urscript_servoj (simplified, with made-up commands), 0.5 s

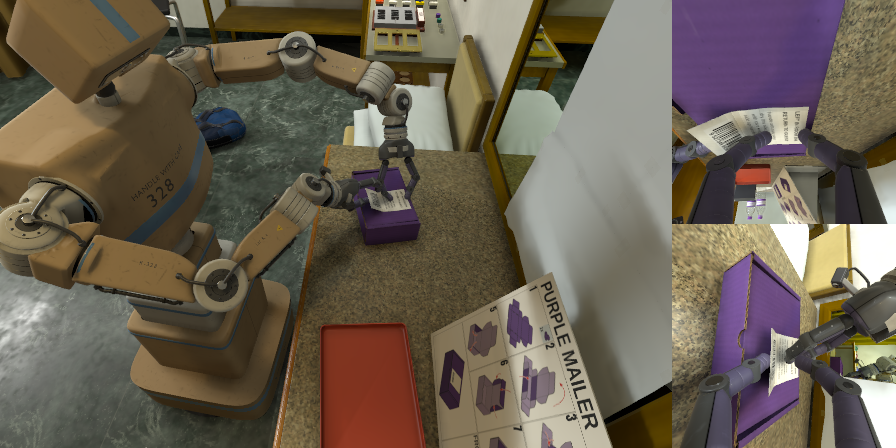R joints 67 -2 -65 75 -34 -39 88, 540 147 104, 58 63 -52, 55 18 82, 26, tips 0 -23 146, 0 20 146. L joints 104 13 -125 40 -42 48 -22, 609 177 87, 17 -48 -86, 95 31 2, 30, tips 0 25 148, 0 -22 147. Torso joints 377. Base. Camera 571 -566 785, -12 65 -75, 99 17 0
right: servoj([1.1637, -0.0418, -1.1429, 1.3150, -0.5851, -0.6846, 1.5323])
right: rq_move(202)
right: set_thumb([0.000, -0.023, 0.146])
right: set_index([0.000, 0.020, 0.146])
left: servoj([1.8214, 0.2339, -2.1840, 0.7002, -0.7269, 0.8361, -0.3909])
left: rq_move(194)
left: set_thumb([0.000, 0.025, 0.148])
left: set_index([0.000, -0.022, 0.147])
set_torso([0.377])
set_base([0.000, 0.000, 0.0000])

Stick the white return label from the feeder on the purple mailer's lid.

right: servoj([1.1597, -0.0391, -1.1440, 1.3184, -0.5835, -0.6852, 1.5316])
right: rq_move(208)
right: set_thumb([0.000, -0.020, 0.146])
left: servoj([1.8002, 0.2257, -2.2001, 0.6844, -0.7245, 0.8498, -0.3927])
left: rq_move(198)
left: set_thumb([0.000, 0.022, 0.147])
left: set_index([0.000, -0.023, 0.147])
set_base([0.000, 0.000, 0.0003])
